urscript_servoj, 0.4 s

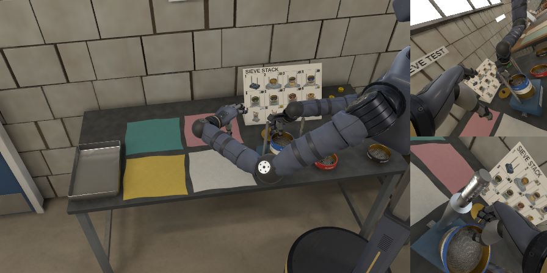R joints 24 6 -53 80 -9 -84 80, 499 -32 139, -8 5 -99, 88 -47 -10, 26, tips 15 26 124, 21 67 125, 4 67 125, -13 68 122, -27 70 109. L joints 38 36 -29 62 117 -84 -89, 552 205 331, 2 -57 -82, -3 82 -58, 96, tips 15 12 123, 21 -106 124, 4 -106 125, -13 -107 122, -28 -104 102. Torso joints 916. Base. Camera -143 1088 1324, 51 -51 -69, -73 -69 -3
servoj([0.4129, 0.0972, -0.9308, 1.3986, -0.1509, -1.4702, 1.4012]) # right
rq_move(186) # right
set_thumb([0.015, 0.026, 0.124]) # right
set_index([0.021, 0.067, 0.125]) # right
set_middle([0.004, 0.067, 0.125]) # right
set_ring([-0.013, 0.068, 0.122]) # right
set_little([-0.027, 0.070, 0.109]) # right
servoj([0.6603, 0.6322, -0.5110, 1.0878, 2.0449, -1.4590, -1.5608]) # left
rq_move(0) # left
set_thumb([0.015, 0.012, 0.123]) # left
set_index([0.021, -0.106, 0.124]) # left
set_middle([0.004, -0.106, 0.125]) # left
set_ring([-0.013, -0.107, 0.122]) # left
set_little([-0.028, -0.104, 0.102]) # left
set_torso([0.916])
set_base([0.000, 0.000, 0.0000])

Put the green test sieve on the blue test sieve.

servoj([0.4412, 0.1115, -0.8894, 1.5500, -0.1226, -1.6189, 1.3335]) # right
rq_move(185) # right
set_index([0.022, 0.067, 0.125]) # right
set_little([-0.027, 0.069, 0.109]) # right
servoj([0.6610, 0.6315, -0.5113, 1.0863, 2.0447, -1.4595, -1.5614]) # left
set_base([0.000, 0.000, -0.0001])
